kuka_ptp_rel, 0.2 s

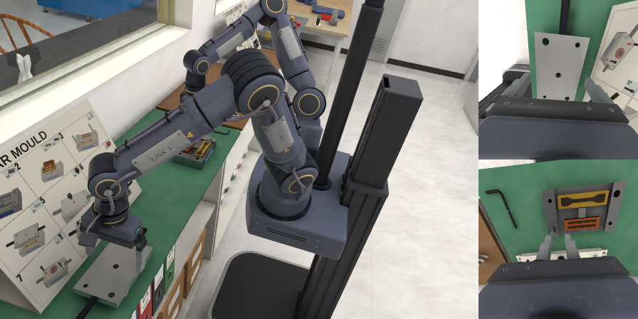R joints 0 37 29 104 -42 60 52, 433 -80 81, 0 0 -100, 0 100 0, 26. L joints 39 22 -3 93 -17 53 -122, 371 516 66, 0 0 -100, 100 0 0, 110. Torso joints 509. Base. Camera 45 984 724, 16 -81 -56, -95 -27 13

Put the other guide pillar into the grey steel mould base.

R: PTP_REL {A1 -4.51, A2 5.85, A3 -0.61, A4 -9.68, A5 0.19, A6 4.18, A7 0.04}
L: PTP_REL {A1 -0.01, A2 -0.06, A3 0.00, A4 0.06, A5 -0.01, A6 -0.02, A7 0.01}
